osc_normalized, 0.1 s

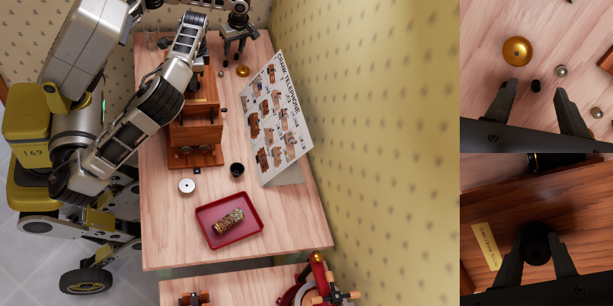R 362 124 955, -1 0 -100, -2 100 0, 32. L 541 371 840, 0 0 -100, -94 -34 0, 48. Base. Camera 260 -723 1844, 17 54 -83, 98 -15 10

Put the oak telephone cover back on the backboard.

[-0.001, 0.001, -0.033, 0.000, 0.000, 0.000, 0.99, 0.000, 0.000, 0.000, 0.000, 0.000, 0.000, 0.13, 0.000, 0.000, 0.000]
